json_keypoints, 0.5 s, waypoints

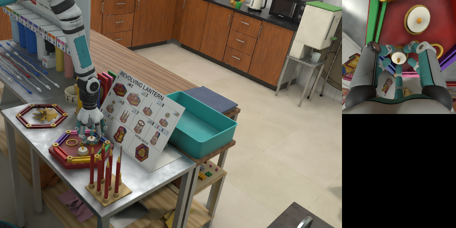R 499 -203 850, 1 -9 -100, 6 99 -9, 45, tips 0 -30 147, 29 -9 146, 18 25 146, -18 24 146, -28 -9 146. Base. Camera -258 -1159 1715, 70 51 -50, 65 -75 14
{"arm": {"points": [497.6, -192.5, 969.2, 497.2, -235.5, 852.6, 501.1, -171.2, 846.8], "thumb": [0.0, -30.1, 146.8], "index": [29.0, -9.4, 146.4], "middle": [18.4, 24.5, 146.2], "ring": [-17.9, 24.4, 146.3], "little": [-28.2, -9.0, 146.3]}, "base": [0.0, 0.0, 0.000]}

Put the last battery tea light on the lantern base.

{"arm": {"points": [581.2, -85.1, 1112.0, 580.4, -127.1, 994.4, 584.5, -58.7, 990.1], "thumb": [0.0, -32.1, 145.8], "index": [31.0, -10.4, 146.4], "middle": [19.4, 26.5, 146.2], "ring": [-18.9, 26.4, 146.3], "little": [-31.2, -10.0, 146.3]}}
